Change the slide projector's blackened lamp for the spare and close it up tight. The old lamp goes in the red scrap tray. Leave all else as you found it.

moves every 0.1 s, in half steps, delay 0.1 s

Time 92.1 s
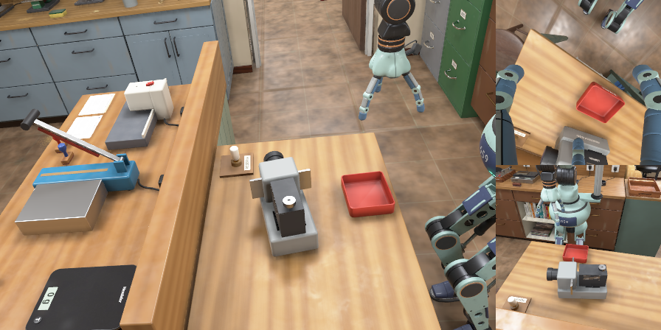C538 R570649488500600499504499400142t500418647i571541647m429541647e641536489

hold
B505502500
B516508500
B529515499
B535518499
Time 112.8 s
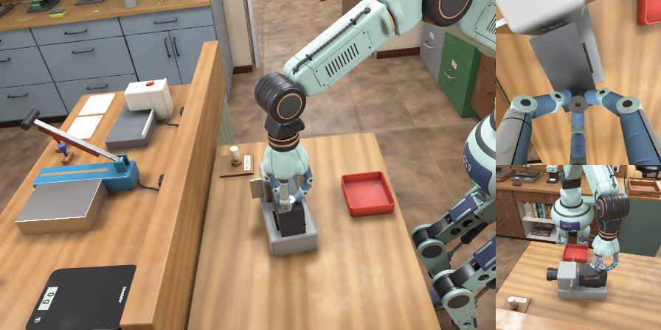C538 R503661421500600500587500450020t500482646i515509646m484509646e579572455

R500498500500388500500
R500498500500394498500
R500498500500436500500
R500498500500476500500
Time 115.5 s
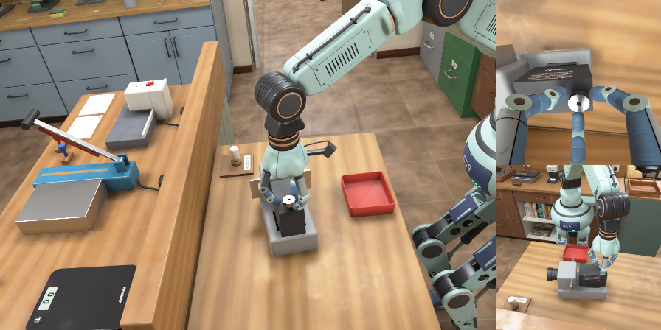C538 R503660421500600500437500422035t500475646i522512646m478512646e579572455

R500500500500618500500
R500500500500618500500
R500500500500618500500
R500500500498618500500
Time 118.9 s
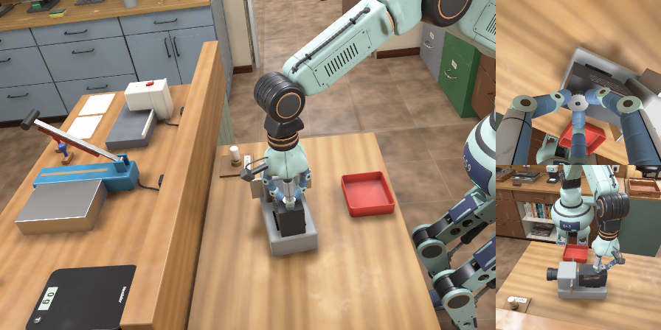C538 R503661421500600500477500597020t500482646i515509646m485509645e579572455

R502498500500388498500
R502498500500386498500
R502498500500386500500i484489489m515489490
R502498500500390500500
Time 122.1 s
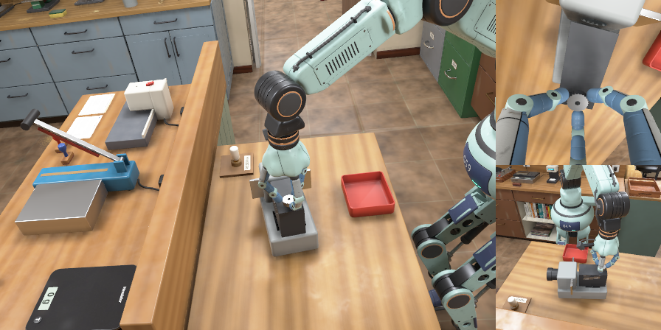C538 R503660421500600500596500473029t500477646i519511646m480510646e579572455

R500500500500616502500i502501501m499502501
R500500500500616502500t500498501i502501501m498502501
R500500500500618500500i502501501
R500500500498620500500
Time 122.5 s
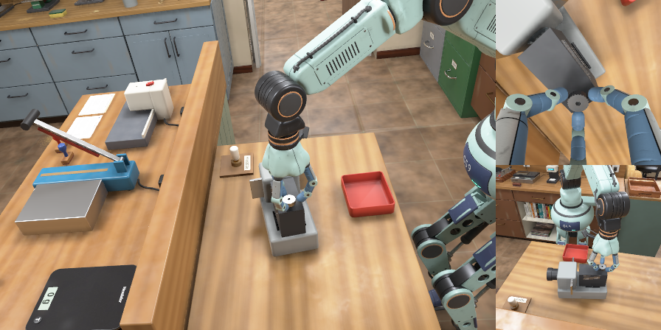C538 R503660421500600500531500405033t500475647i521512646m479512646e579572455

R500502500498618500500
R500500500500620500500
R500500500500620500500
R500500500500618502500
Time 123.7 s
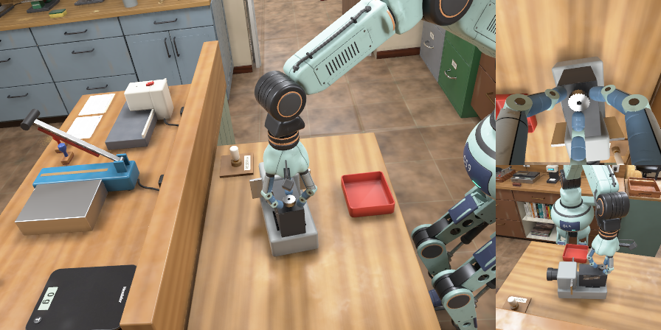C538 R503660421500600500421500561035t500475647i522512647m478512647e579572455

R500500500500618500500
R500500500500618502500
R500500500500618502500
R500500500500618502500
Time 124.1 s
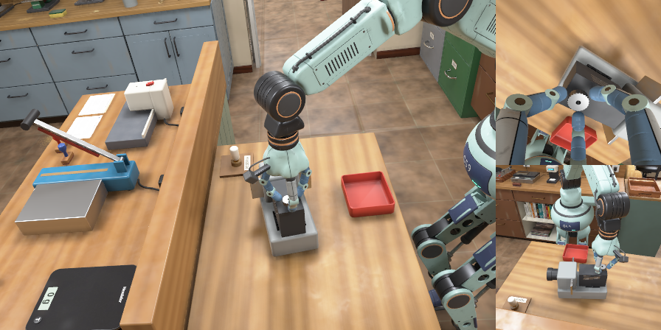C538 R503660421500600500497500600035t500475647i522512647m478512647e579572455

R500500500500616500500
R500500500498610500500
R500500500500568500500
hold
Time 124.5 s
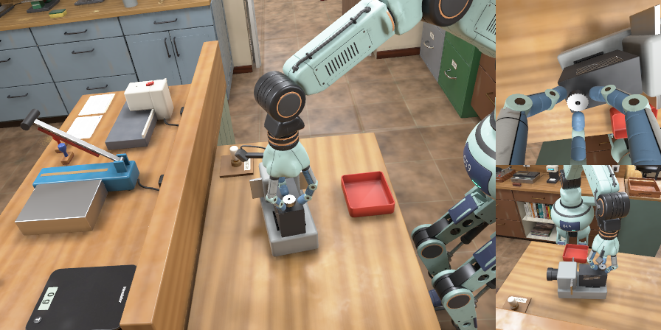C538 R503660421500600500573500568035t500475647i522512647m478512647e579572455

R500500500500504500500
hold
Rt500507500i495497500m505497500
Rt500513500i489494500m510494500
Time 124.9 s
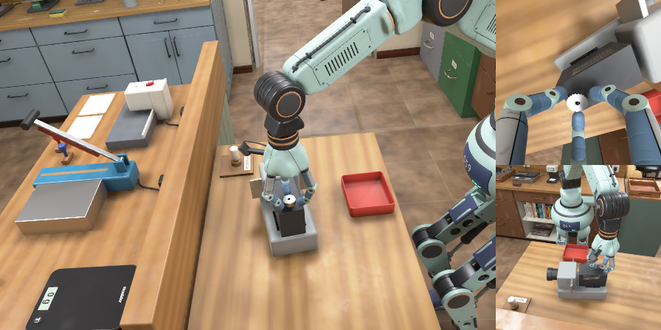C538 R503660421500600500581500559035t500475647i522512647m478512647e579572455

Rm511494500
Rt500503498i497498498m503498498
Rt500508494i491495493m510494493
Rt500514491i484491488m517490488
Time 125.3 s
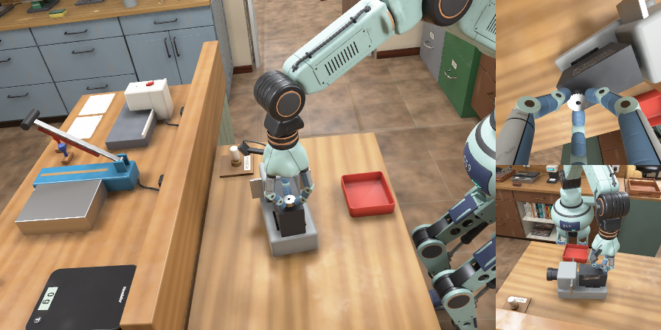C538 R503660421500600500580500559022t500480649i516509648m483510648e579572455

R500500500500492500500t500516491i483491489m517490489
R502498500500454500500t500515492i484491490m516491490
R502496500500412500500t500509495i490494494m510495494
R500496500500394500500t500510495i490493494m512495494
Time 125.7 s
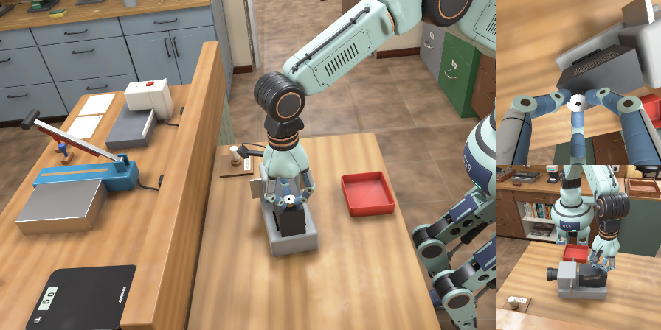C538 R503660421500600500571500570020t500481646i515509645m484508645e579572455

R500496500500390500500t500512495i488492493m514494493
R502496500500388500500t500513494i485490491m516492491
R502496500500386500500t500514493
R502496500500386500500i484490490
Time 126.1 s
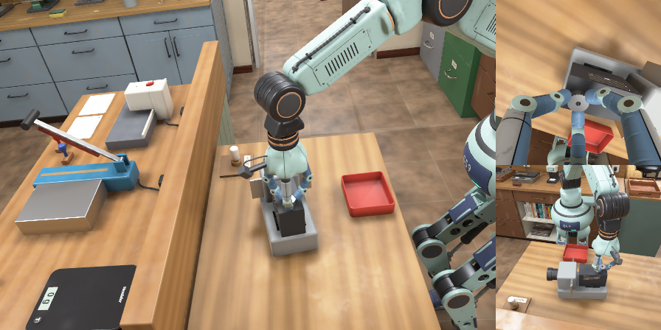C538 R503660421500600500498500600021t500481646i515509645m484509645e579572455

R502496500500390500500
R502496500502390498500
R502494500502388498500
R502494500500388500500
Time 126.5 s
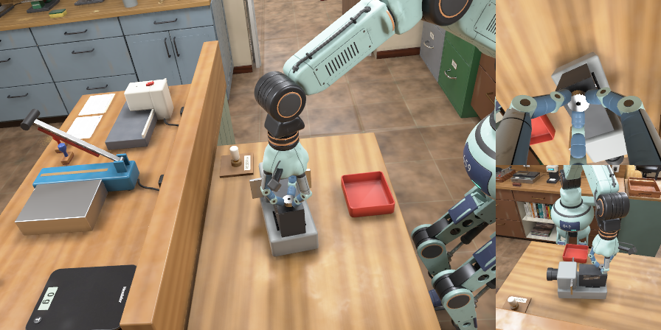C538 R503660421500600500425500566020t500482645i515509645m484509645e579572455

R502494502500390500500
R502494500500388498500t500513494i485489490m517491490
R502494500500388498500
R502494500500386500500
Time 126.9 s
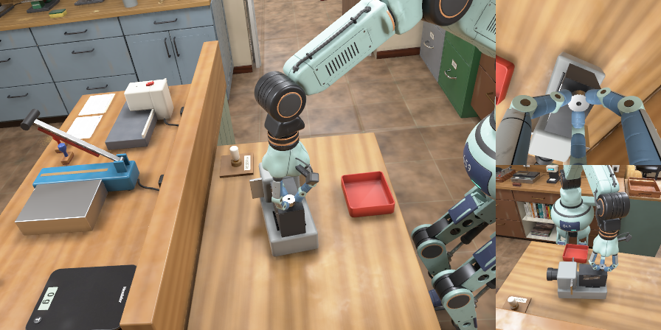C538 R503660421500600500403500478020t500482645i515510645m484509645e579572455

R502494500500390500500
R502494500500390500500
R502494500500388500500
R502494500502390500500
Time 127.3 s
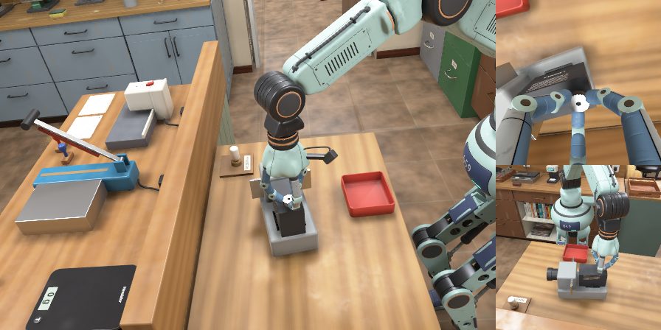C538 R503660421500600500450500413020t500482646i515509645m484509645e579572455

R502494500502386498500
R502494500500388498500
R502492500500390500500
R502492502500390500500i485488491m517492490
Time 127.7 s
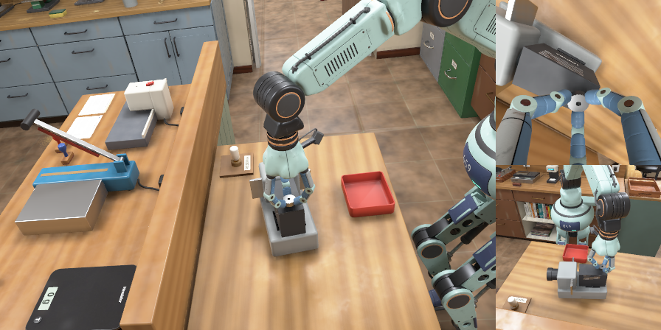C538 R503660421500600500531500405020t500482646i515509645m484508645e579572455

R502492502500388500500
R502492502500388500500
R502492502500390500500
R502492502500388500500
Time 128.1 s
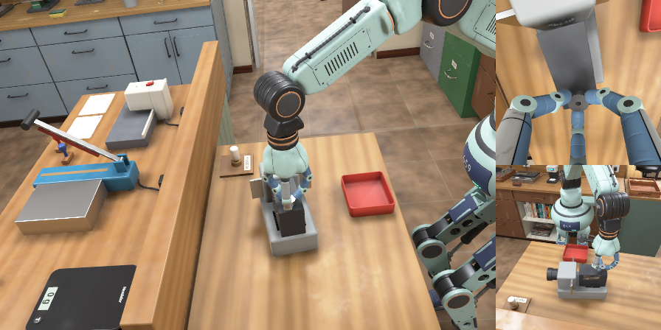C538 R503660421500600500591500460020t500482646i516509645m484508645e579572455

R502498500500396500500
R500502500502436500500
R500502500502476500500
R500500500500496500500t500511495i487490492m513494493
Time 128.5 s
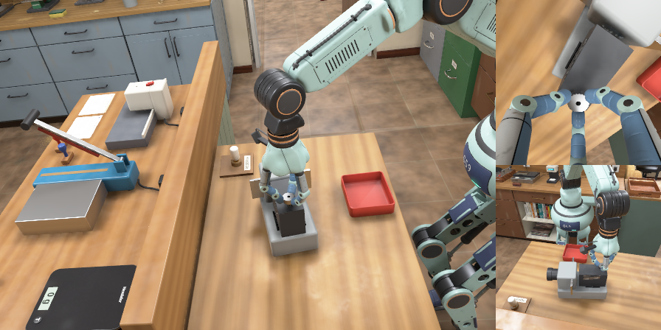C538 R503659421500600500599500517020t500481646i516508646m485508645e579572455

Rt500508496i490492494m510496495
R500496502
R502482500500504500500
R502464498500512500500t500509496m509495495
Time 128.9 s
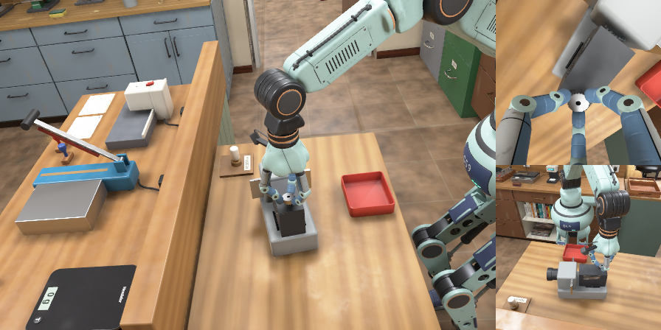C538 R503658421500600500598500518021t500481646i517508646m485509645e579571455

R506460487500544500500
R513468470500578500500
R522496449500598500500t500510496i487493493
R528524433500604500500t500512495i485492491m511493494
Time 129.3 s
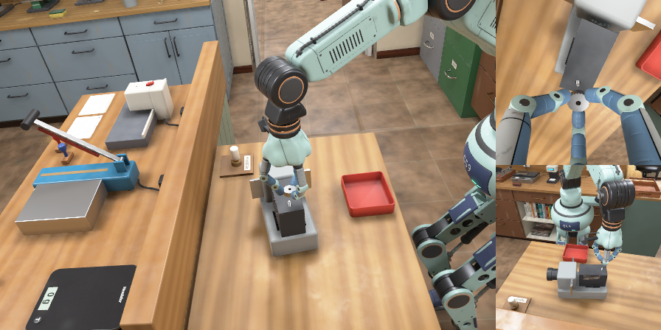C538 R504652418500600500599500488021t500481646i517508646m485509645e581570454

R531546430500606500500t500513494i483491490m513492493
R528558437498604500500t500514494i483490490m515492492
R522568451498604502500
R518578462500606502500i484489490
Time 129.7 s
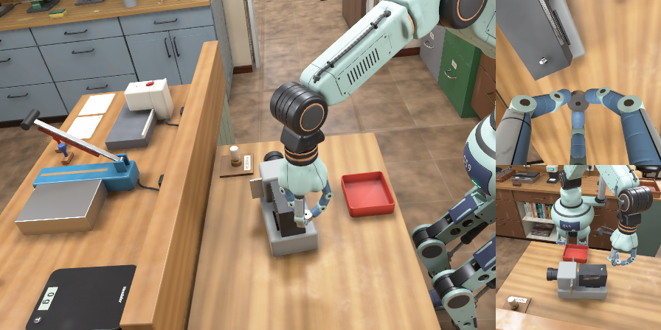C538 R511660404500600500562500422020t500481646i516508645m485508645e582572447

R512588474500606500500
R507590483498604500500
R503592492498602502500
R500588498498592502500
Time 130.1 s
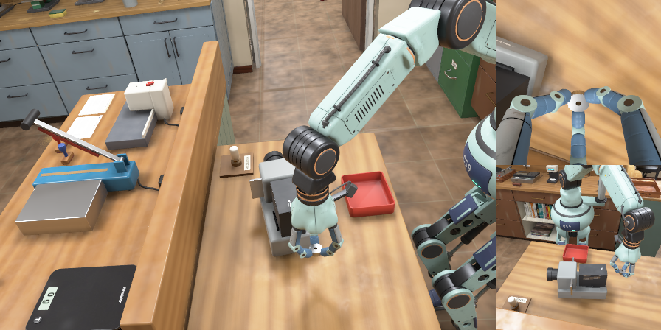C538 R514681398500600500479500402020t500481646i516508645m485509645e578582441

R500574500500566500500
R500548500500532500500
R500526500500512500500t500511495i486491492m511493494
Rt500508496i489493494m508495496
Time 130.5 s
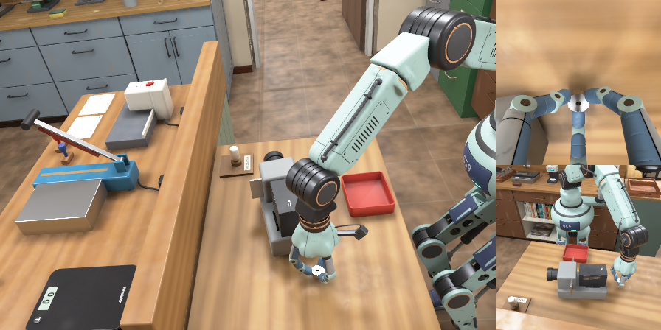C538 R514695397500600500442500419020t500481646i516508645m485509645e575588440

hold
Rm509495496
Rt500509496
hold
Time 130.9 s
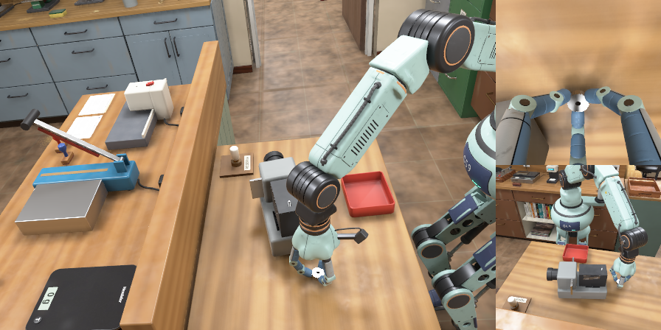C538 R514695397500600500441501419021t500481646i516508645m484508645e575588440

hold
R500500500
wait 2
Rt500505498i495496497m505498498
R500498500t500499500i499500500m501500500
Rt500498500i502501500m498501500
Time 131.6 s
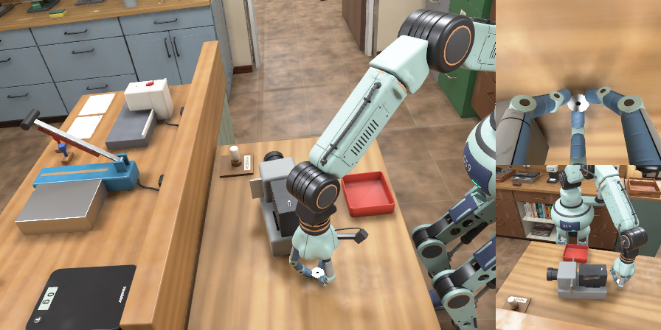C538 R514695397500600500442501419022t500480646i517509645m484509645e575588440

R500494500500502502500t500496500i503502500m496502500
R500474500500506502500t500490500i509506500m490506500
R500448500500518500500t500478500i520512501m480512501
R500422500500552500500t500473500i525515501m475515501
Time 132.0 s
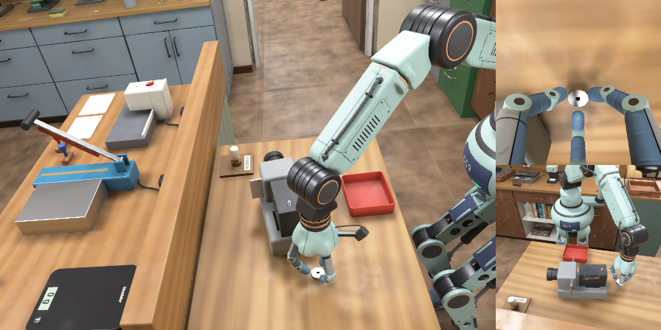C538 R514691397500600500439500421037t500472646i523512646m478512646e576586440

R500402500500586500500t500480500
R500394502498604500500
R497398506498608500500
R493404517500612500500
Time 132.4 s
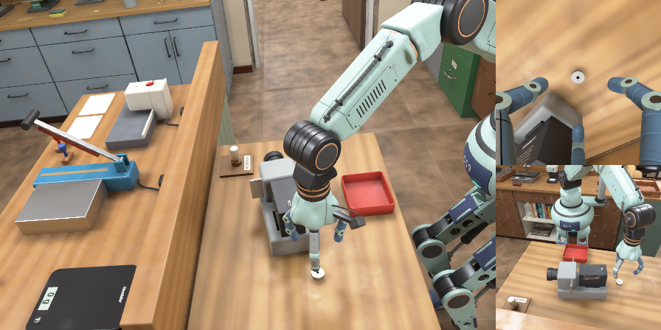C538 R514668398500600500401500483087t500449646i545525647m456525646e581575444

R488416528500612500500
R481434544500610500500
R475452561500608500500
R468474578500608500500
